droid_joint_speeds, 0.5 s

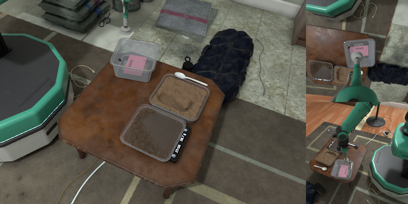R joints -36 33 27 79 0 41 23, 444 280 438, 0 0 -100, -23 97 0, 40. Torso joints 299. Camera 817 -417 986, -20 61 -77, 91 40 8

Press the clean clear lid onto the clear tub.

done
